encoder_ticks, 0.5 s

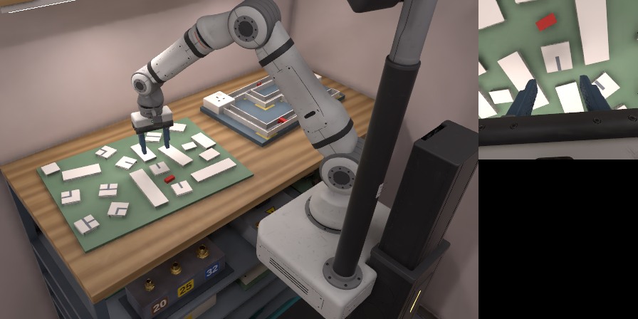R joints -24 36 96 0 49 39, 577 227 966, -1 -1 -100, 26 96 -1, 60. Torso joints 532. Base. Camera -367 762 1744, 58 -54 -61, -66 -75 4
1778,2455,3136,2047,2609,2493,60,532,0,0,2048

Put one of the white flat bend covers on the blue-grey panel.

1647,2586,2887,2050,2722,2664,60,532,0,0,2048
